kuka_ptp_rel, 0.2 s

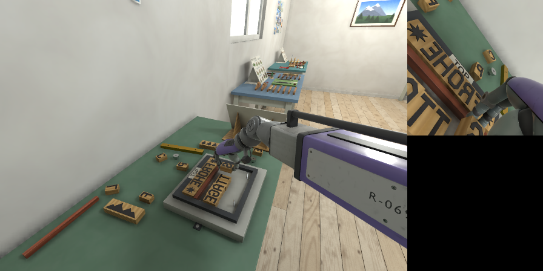R joints 65 78 78 25 -45 -63, 370 -566 81, -8 -23 -97, 94 -33 0, 40, tips 15 17 122, 24 71 123, 7 72 123, -8 28 65, -17 31 57. Torso joints 713. Base. Camera 371 29 536, 12 -87 -48, -99 -14 -1

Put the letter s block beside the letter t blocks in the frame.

PTP_REL {A1 -0.15, A2 0.00, A3 0.0, A4 -0.11, A5 0.06, A6 0.20}
GRIP(25.3)
